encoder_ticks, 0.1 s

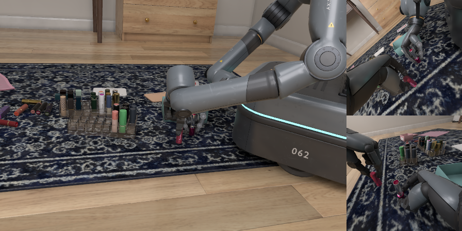R joints 32 11 -82 53 -142 4 -112, 361 167 37, -27 61 -75, 95 27 -12, 6, tips 18 29 123, 25 59 125, 6 45 63, -14 43 56. L joints -18 15 12 82 -120 66 93, 362 277 83, -2 -5 -100, -61 79 -3, 4, tips 17 -32 124, 25 -60 125, 6 -45 63, -14 -43 56. Torso joints 104. Camera -45 1129 530, 41 -82 -39, -87 -48 8
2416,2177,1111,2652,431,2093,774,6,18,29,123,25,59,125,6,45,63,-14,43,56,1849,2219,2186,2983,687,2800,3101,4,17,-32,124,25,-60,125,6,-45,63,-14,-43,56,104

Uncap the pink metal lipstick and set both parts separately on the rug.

2417,2157,1102,2616,425,2080,779,0,21,42,120,24,45,120,6,45,63,-13,43,56,1862,2213,2183,2932,692,2774,3065,0,22,-46,119,24,-46,120,6,-45,63,-13,-43,56,104
